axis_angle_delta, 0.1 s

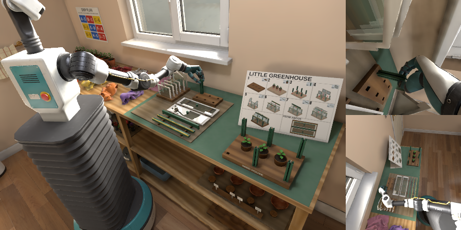R 546 -617 884, -38 -62 -69, 85 -52 0, 13, tips 15 31 124, 24 60 126, 7 59 126, -10 40 62, -21 39 57. Base. Camera -755 -759 1555, 79 22 -58, 18 -97 -13

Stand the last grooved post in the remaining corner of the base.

position: 0.0 0.0 0.0; gripper: 0.0; thumb: 0.2 1.2 -0.4; index: -0.1 -0.6 -0.2; middle: -0.1 -0.7 -0.3; ring: 0.0 0.0 -0.2; little: 0.1 0.0 -0.2
base: 0.0 0.0 0.0
